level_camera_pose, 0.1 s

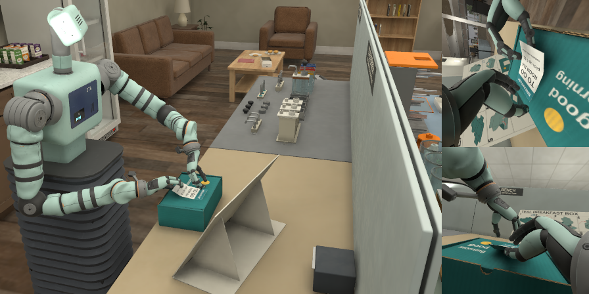R -160 765 1346, 70 48 52, 69 -63 -35, 16, tips 13 24 104, 17 53 105, 3 54 105. L -70 762 1361, 53 85 -8, 23 -5 97, 35, tips 13 -16 104, 18 -63 106, 4 -63 105. Base. Camera 878, 0 41 91, 100 1 0
R460691586570548552569437465016t500500500i500500500m500500500 L483690590553585492523495597035t500500500i500500500m500500500 B500500500

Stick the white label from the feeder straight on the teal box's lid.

Rt499500500 L481693589552585492523495597035
